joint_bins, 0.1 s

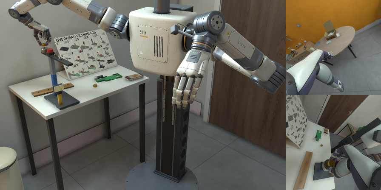R joints 141 47 108 63 3 95 -41, 142 -720 329, 0 2 -100, -72 70 1, 19, tips 15 29 124, 23 63 125, 7 63 125, -10 43 56, -22 41 51. L joints 69 64 -33 112 70 -99 35, 520 347 433, 0 0 -100, -100 0 0, 96, tips 15 12 123, 21 -106 124, 4 -106 125, -13 -107 122, -28 -104 102. Torso joints 712. Base. Camera 1275 678 841, -76 -48 -45, -54 84 0

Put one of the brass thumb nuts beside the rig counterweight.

127 127 129 130 128 126 129 10 128 128 128 128 128 128 128 128 128 128 128 128 128 128 128 128 128 128 128 128 128 128 255 128 128 128 128 128 128 128 128 128 128 128 128 128 128 128 128 128 128 128
